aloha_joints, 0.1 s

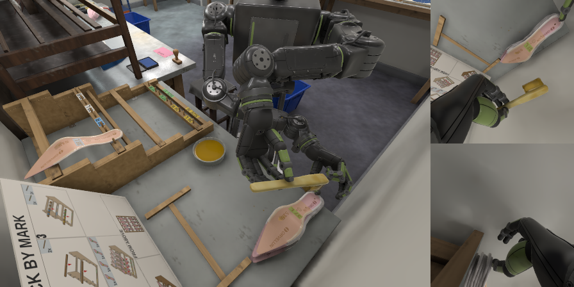R joints 62 -8 -92 72 -21 -44 13, 560 238 847, 96 1 -27, 2 100 10, 40, tips 14 19 125, 23 74 125, 6 75 125, -10 40 66, -21 39 60. L joints 99 2 -88 58 -132 86 107, 689 77 1053, 76 64 -12, -16 36 92, 4, tips 13 -38 123, 21 -55 126, 4 -58 125, -14 -58 120, -28 -65 110. Torso joints 334. Base. Camera 925 11 1387, -64 -18 -75, -26 97 -1
[1.729, 0.036, -1.538, 1.008, -2.306, 1.499, 1.865, 0.04, 0.013, -0.038, 0.123, 0.021, -0.055, 0.126, 0.004, -0.058, 0.125, -0.014, -0.058, 0.120, -0.028, -0.065, 0.110, 1.080, -0.144, -1.598, 1.252, -0.360, -0.761, 0.234, 0.41, 0.014, 0.019, 0.125, 0.023, 0.074, 0.125, 0.006, 0.075, 0.125, -0.010, 0.040, 0.066, -0.021, 0.039, 0.060, 0.334, 0.000, 0.000, 0.000]

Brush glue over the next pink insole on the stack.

[1.773, 0.025, -1.519, 0.998, -2.226, 1.528, 1.686, 0.00, 0.014, -0.049, 0.119, 0.021, -0.047, 0.124, 0.004, -0.057, 0.125, -0.013, -0.056, 0.119, -0.028, -0.065, 0.110, 1.074, -0.142, -1.598, 1.246, -0.366, -0.755, 0.244, 0.43, 0.023, 0.019, 0.124, 0.023, 0.074, 0.126, 0.006, 0.074, 0.126, -0.010, 0.040, 0.066, -0.021, 0.039, 0.060, 0.334, 0.000, 0.000, 0.000]
